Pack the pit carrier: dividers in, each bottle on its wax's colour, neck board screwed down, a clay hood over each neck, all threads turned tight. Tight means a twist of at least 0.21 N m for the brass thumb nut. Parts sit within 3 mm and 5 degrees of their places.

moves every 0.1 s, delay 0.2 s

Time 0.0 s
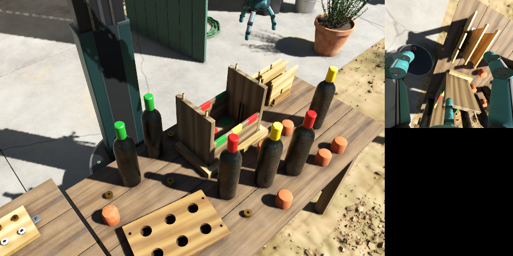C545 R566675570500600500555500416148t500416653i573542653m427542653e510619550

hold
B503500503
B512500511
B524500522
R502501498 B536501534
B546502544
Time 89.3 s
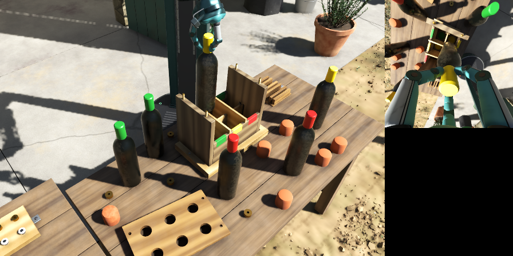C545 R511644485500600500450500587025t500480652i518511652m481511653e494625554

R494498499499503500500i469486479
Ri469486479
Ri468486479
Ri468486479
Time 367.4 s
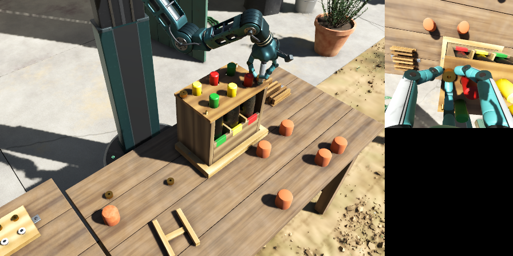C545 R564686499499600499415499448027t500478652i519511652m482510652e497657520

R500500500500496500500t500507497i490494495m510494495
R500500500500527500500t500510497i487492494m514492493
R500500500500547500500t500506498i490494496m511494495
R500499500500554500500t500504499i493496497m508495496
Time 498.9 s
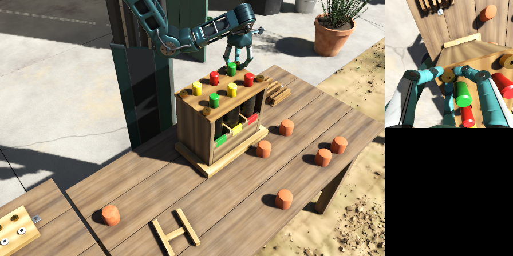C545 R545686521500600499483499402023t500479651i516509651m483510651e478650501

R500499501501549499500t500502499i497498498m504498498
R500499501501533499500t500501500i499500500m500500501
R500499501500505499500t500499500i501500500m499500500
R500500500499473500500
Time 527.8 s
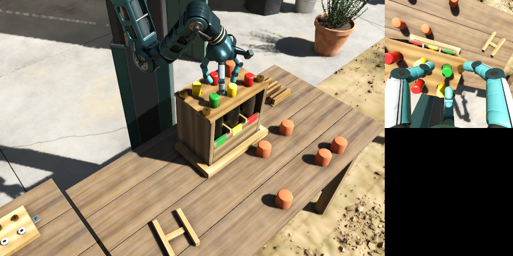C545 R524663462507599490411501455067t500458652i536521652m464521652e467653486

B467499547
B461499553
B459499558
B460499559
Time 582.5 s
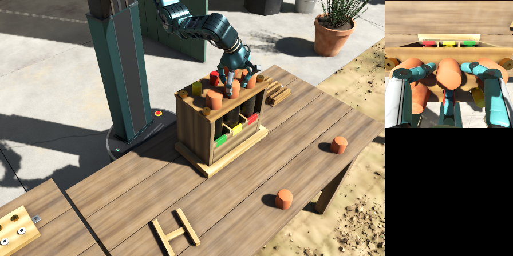C545 R536680479500600501402500481059t500462652i532519652m467519652e486643529

R500473500
R503475504499499501500
R507482508497499503500
R513489513498499505500
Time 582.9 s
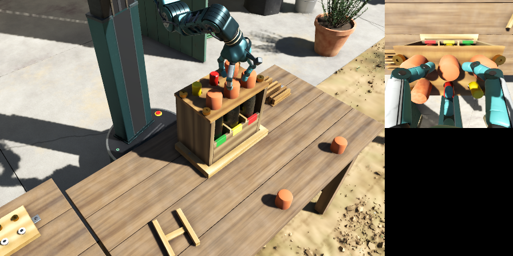C545 R536670479500600500402500481066t500458652i535520652m464521652e488639527

R519495515501499506500
R519497512504500504500
R514498507505501502500
R507498503504501501500
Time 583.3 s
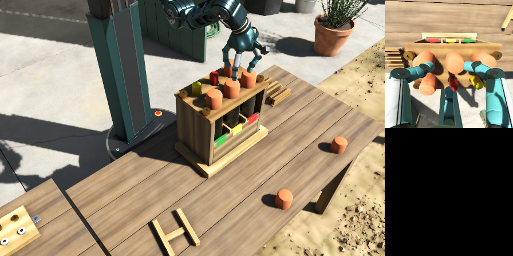C545 R542666485493600500402493479067t500458652i536521652m463521652e494636529

hold
hold
hold
hold
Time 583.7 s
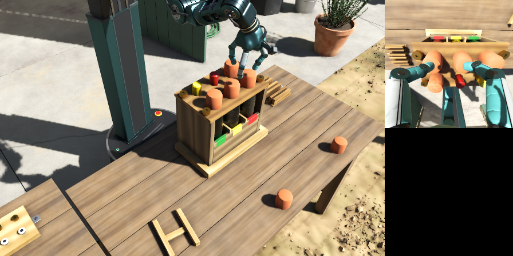C545 R544665486492600504402493480067t500458652i536521652m463521652e495633528

B503500500
B510500500
B519500500
B529500500
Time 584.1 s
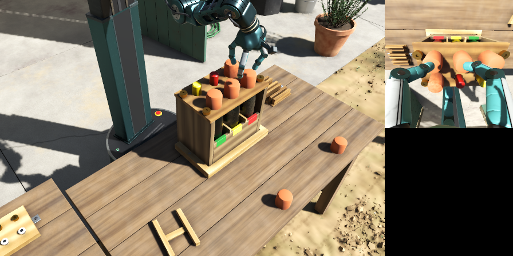C545 R545665486492600504402493480067t500458652i536521652m463521652e497633527

B539500501
B547500501
B554500501
B559500500
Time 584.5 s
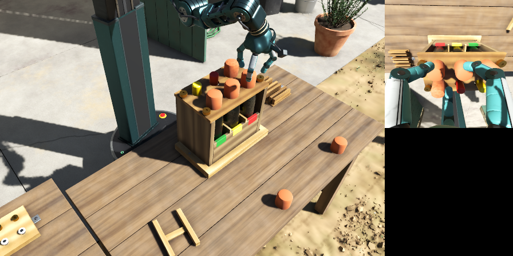C545 R555665478492600504402493480067t500458652i536521652m463521652e509633519

B564500500
B568500500
B571500500
B571500500
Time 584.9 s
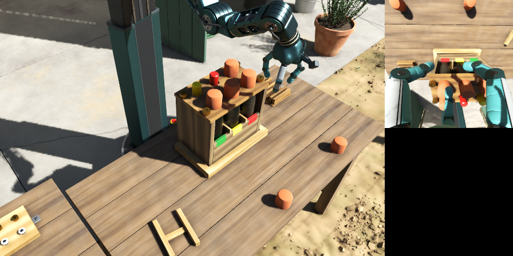C545 R576665463492600504402493480067t500458652i536521652m463521652e531633503

B570500500
B568500500
B565500500
B560500499
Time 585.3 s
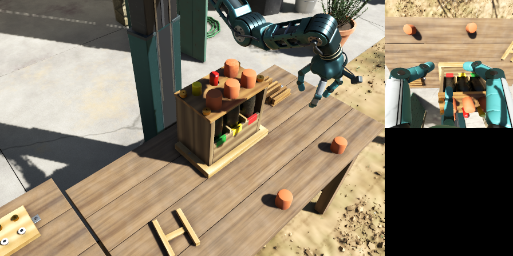C545 R602666446492600504402493480067t500458652i536521652m463521652e555633486

B553500499
B546500499
B538500500
B529500500
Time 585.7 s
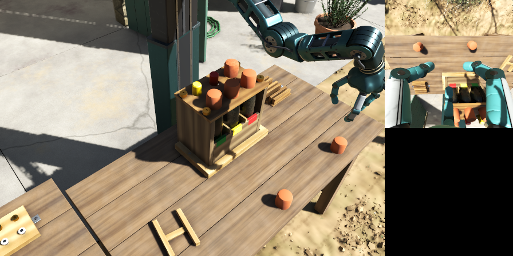C545 R622666431492600504402493480067t500458652i536521652m463521652e574633473

B519500500
B509500500
hold
hold
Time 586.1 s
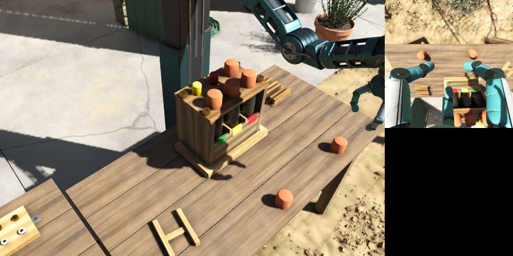C545 R631666425492600504402493480067t500458652i536521652m463521652e582633467

hold
hold
hold
hold
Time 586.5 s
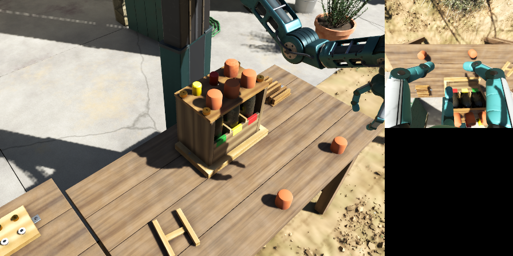C545 R630665425492600504402493480067t500458652i536521652m463521652e581633468

hold
hold
R502507506
R505516512500501499500
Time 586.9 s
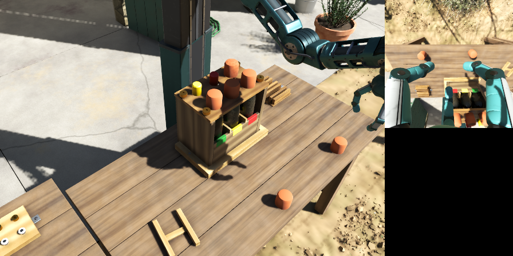C545 R630665425492600504402493480067t500458652i536521652m463521652e581633468

R509527519
R511534524499501499500
R512540528499501499500
R512542529500501498500
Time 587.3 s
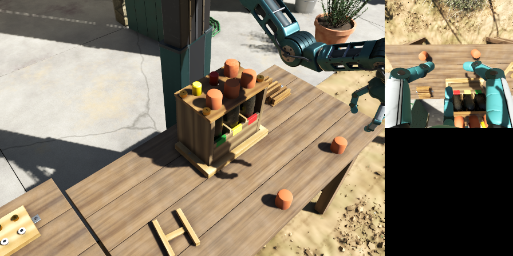C545 R633674431493600504402494481067t500458652i536521652m463521652e581642474

R512543529
R512544528
R513543528500499499500
R513543529
